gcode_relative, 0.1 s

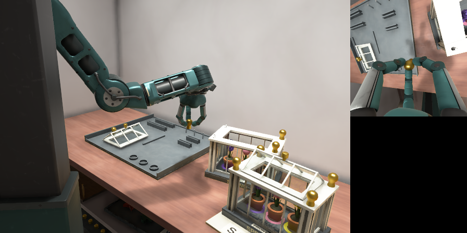R 333 -425 200, 35 1 -94, -94 -3 -35, 19, tips 0 -17 152, 16 9 152, -15 9 153. Base. Camera -649 -270 573, 94 -10 -34, -10 -100 2

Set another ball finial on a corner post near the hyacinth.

G91 G1 X-11.6 Y-17.2 Z3.8 A-0.2 B0.0 C-0.2 S4.1
